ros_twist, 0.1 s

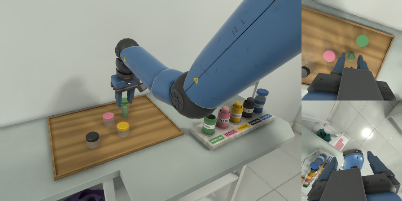R 637 -213 205, 0 0 -100, -17 -99 0, 94. L 555 549 78, 20 15 -97, 61 -79 0, 39. Base. Camera -103 397 475, 86 6 -51, 8 -100 1

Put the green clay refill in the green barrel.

right_twist: {linear: {x: 0.000, y: 0.000, z: 0.000}, angular: {x: 0.00, y: 0.00, z: 0.00}}
right_gripper: {position: 0.094}
left_twist: {linear: {x: -0.005, y: 0.002, z: -0.049}, angular: {x: 0.00, y: 0.00, z: 0.00}}
left_gripper: {position: 0.039}
cmd_vel: {linear: {x: 0.000, y: 0.000}, angular: {z: 0.00}}
